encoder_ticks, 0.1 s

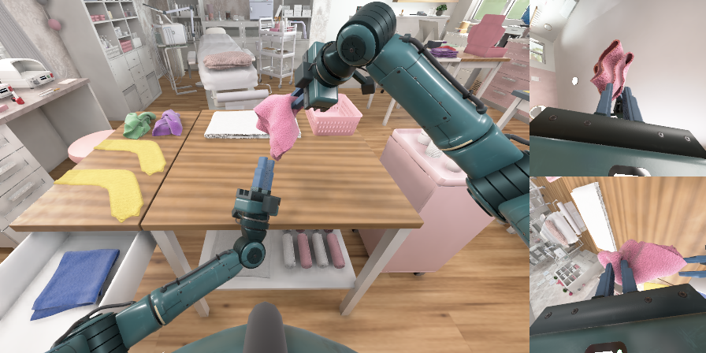R joints 79 26 -52 95 55 -83 -43, 605 -73 1101, 66 32 -68, -71 -1 -70, 13. L joints 26 12 -58 87 65 54 -115, 523 -3 978, 72 -19 67, -45 61 66, 18. Torso joints 343. Base. Head 0 40. Camera 114 0 1281, 77 0 -64, 0 -100 0
2951,2349,1456,3124,2677,1103,1564,13,2344,2187,1386,3043,2784,2662,741,18,343,0,0,2048,2049,2504

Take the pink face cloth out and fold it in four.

2951,2350,1456,3125,2676,1104,1564,8,2344,2187,1386,3043,2784,2662,741,18,343,0,0,2048,2049,2504
